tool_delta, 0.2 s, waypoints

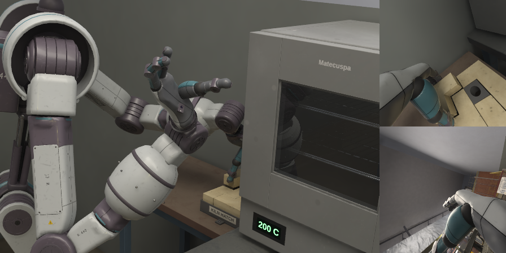R 18 231 1072, 50 -56 -67, -86 -43 -28, 119, tips 21 -14 152, 30 130 154, 6 130 155. L 204 737 1722, -19 98 2, -72 -12 -69, 93, tips 22 -2 154, 30 -115 155, 6 -116 155. Base. Camera 1642, 1 31 95, 100 -3 0

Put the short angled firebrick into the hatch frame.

R500500500t500500500i500500500m500500500 L500500502501499500485t501472500i500519501m500511500 B500500500
